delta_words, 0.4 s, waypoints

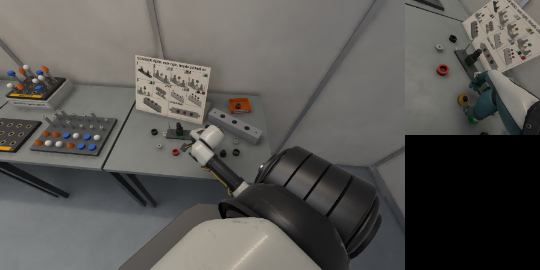R -22 667 434, 0 100 0, -42 0 91, 43, tips 15 18 124, 24 76 125, 6 76 125, -10 40 66, -22 39 60. Base. Head -41 53. Camera 1539, 0 80 60, 100 0 0

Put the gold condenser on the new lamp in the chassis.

R down 38t500500500m500501500r500500499l500500500 B500500500
